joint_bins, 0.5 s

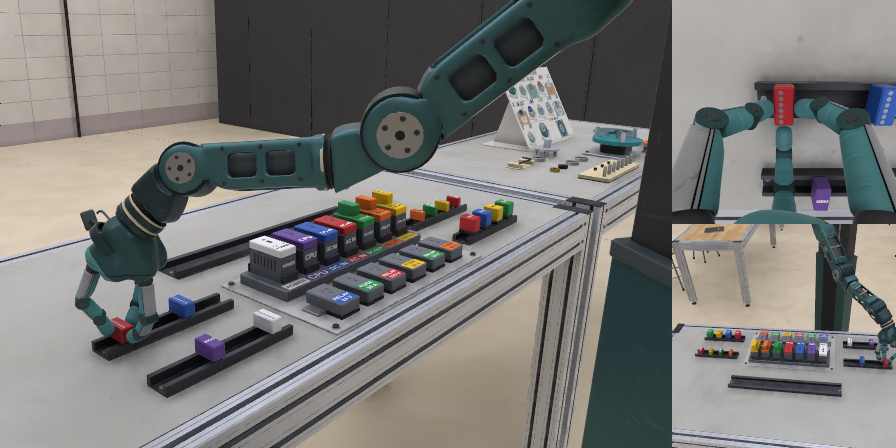R joints -69 42 43 17 -40 142, 298 573 840, 17 12 -98, 9 -99 -10, 25, tips 0 -21 152, 18 11 153, -18 10 152. Torso joints 716. Base. Camera -532 512 1245, 91 -26 -31, -27 -96 2

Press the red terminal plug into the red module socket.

128 129 122 130 132 127 28 128 152 113 99 112 104 155 112 105 128 128 128 128
